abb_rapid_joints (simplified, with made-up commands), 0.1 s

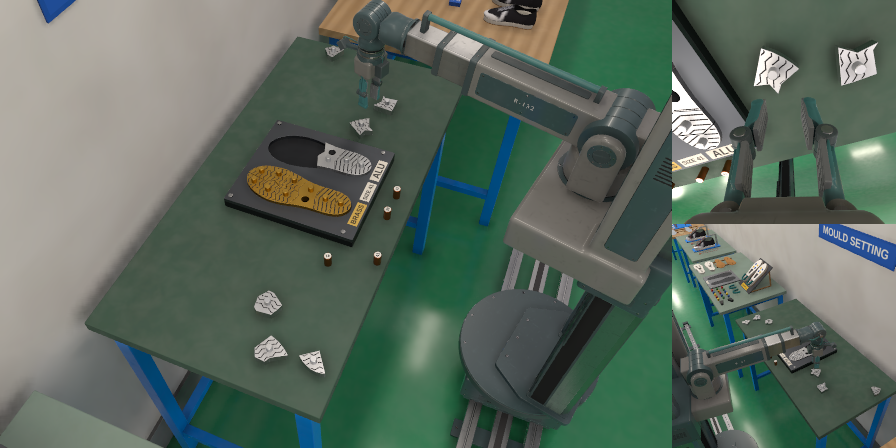R joints -1 94 61 61 0 -94 8, 628 14 961, -1 1 -100, -12 -99 -1, 33. Torso joints 659. Base. Camera -13 1063 2009, 36 -50 -79, -82 -58 -1
MoveAbsJ [-1.3,93.9,60.8,60.6,0.4,-94.3,8.3], v10, fine, tool0;
g_MoveTo 33.4;
Set_torso [658.7];
Set_base [0.0,0.0,0.0];

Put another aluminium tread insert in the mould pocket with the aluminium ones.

MoveAbsJ [5.8,91.5,61.1,60.9,0.0,-91.5,8.7], v400, fine, tool0;
Set_base [0.0,-0.1,0.0];
